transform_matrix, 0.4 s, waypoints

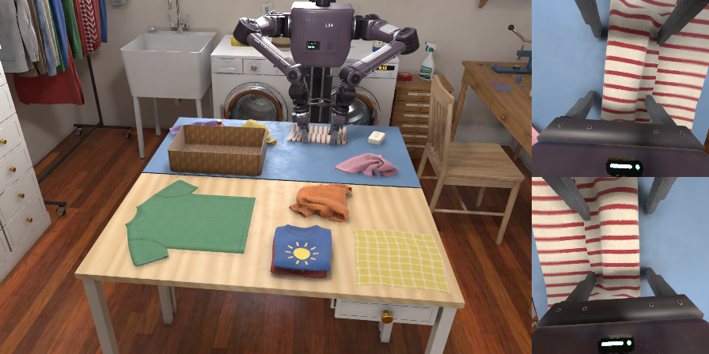R 484 -42 18, 0 21 -98, 100 0 0, 90. L 489 68 18, 0 -21 -98, -100 -1 0, 91. Base. Camera 2268 -43 870, -85 -8 -51, -10 99 0
right matrix: -0.002 1.000 -0.001 0.484 0.978 0.002 0.206 -0.042 0.206 0.000 -0.978 0.018; gripper: 0.090
left matrix: 0.008 -1.000 0.004 0.489 -0.978 -0.009 -0.208 0.068 0.208 -0.003 -0.978 0.018; gripper: 0.091
base: 0.000 0.000 0.000

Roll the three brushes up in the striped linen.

right matrix: -0.002 1.000 -0.002 0.484 0.979 0.002 0.206 -0.041 0.206 -0.001 -0.979 0.018; gripper: 0.084
left matrix: 0.008 -1.000 0.003 0.490 -0.978 -0.009 -0.208 0.068 0.208 -0.002 -0.978 0.019; gripper: 0.085
